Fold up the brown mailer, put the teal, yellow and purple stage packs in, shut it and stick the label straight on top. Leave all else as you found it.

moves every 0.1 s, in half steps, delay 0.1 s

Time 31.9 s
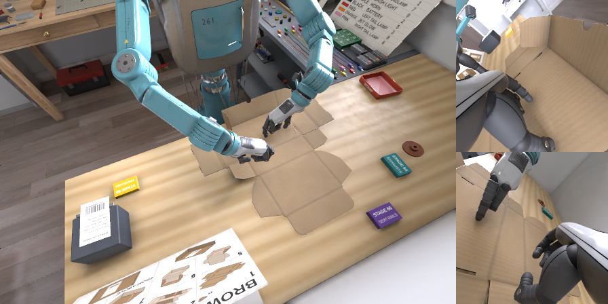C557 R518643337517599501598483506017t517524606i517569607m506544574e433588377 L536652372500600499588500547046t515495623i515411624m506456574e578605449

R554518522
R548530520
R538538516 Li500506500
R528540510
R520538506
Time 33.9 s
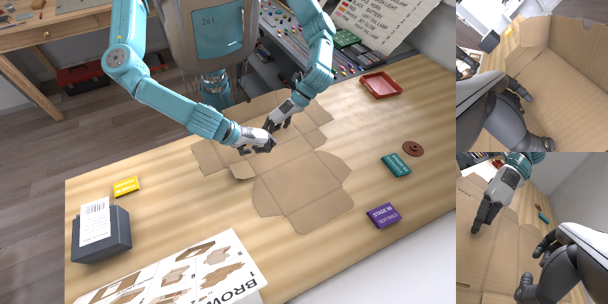C557 R509634338517599500598483505017t517524606i517570607m506544574e421585375 L536652372500600500588500547046t515495623i515411624m506456574e578605449

R392494510
R394508510e404496522
R396528510e414500528
R402548510e426508532
R412560510
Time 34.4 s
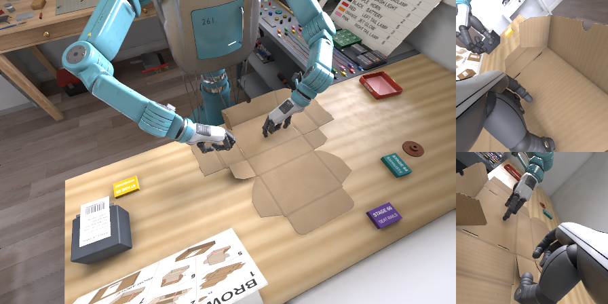C557 R484636341517598500598483505017t517524606i517569607m506544574e399584380 L536652372500600499588500547046t514495623i515411624m506456574e578605449

R430576508 Li501506501
R448582504
R472556500
R490522498
hold
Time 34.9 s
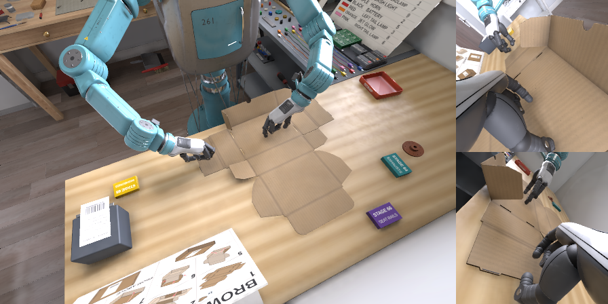C557 R469652343518598501598482506017t517524606i517569607m506544574e390590387 L536652372500600499588500547046t515495623i515411624m506456574e578605449

Li501506500
R508500494502500498500
R534490476502500492500
R564480458500500486500
R580478448500500486500
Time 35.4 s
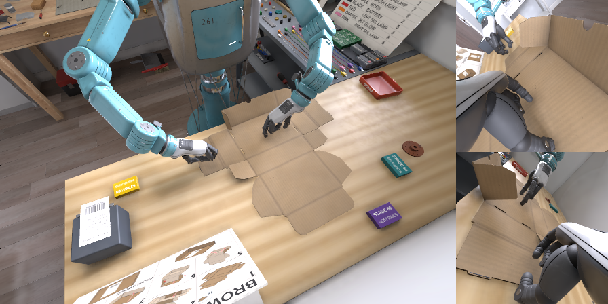C557 R476650338523597501597477506017t517524606i517569607m506544574e396592384 L536652372500600499588500547046t515495623i515411624m506456574e578605449

R584486448502500488500
R588502454500500492500e602504474
R586518464e606502480
R558534480e580508494
R526542494e544514504
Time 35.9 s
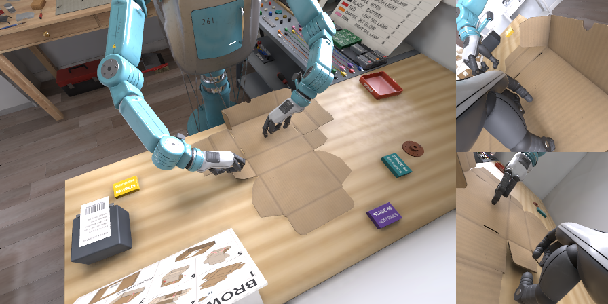C557 R496650329529596502595471506017t517524606i517570607m506544574e418593379 L536652372500600499588500547046t515495623i515411624m506456574e578605449

R508534500e518512504
R510518502
R516508504500500500500
R522506508
R524504506
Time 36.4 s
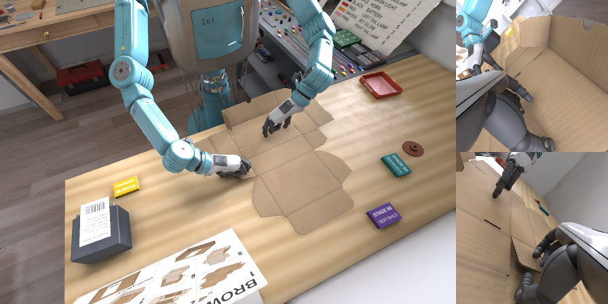C557 R500655330529596501596471506017t517524606i517569607m506544574e425595380 L536652372500600499588500547046t515495623i515411624m506456574e578605449

R524500504
R520490500500500506500
R518476500500500514500
R522466502500502516500
R530462506500500514500 Li500506501
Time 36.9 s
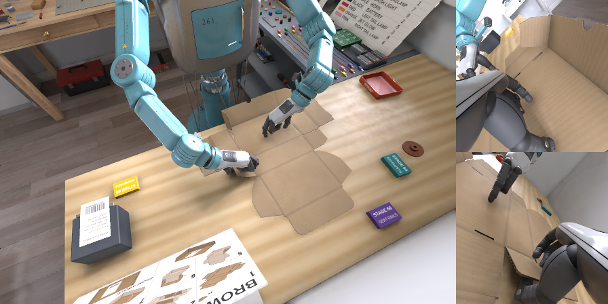C557 R506650331521598501598479505017t517524606i517569607m506544574e427592378 L536652372500600499588500547046t515495623i515411624m506456574e578605449

R540466510500500508500
R550472514500500504500
R554482518 Li500506500
R556492520
R556506522e536496502
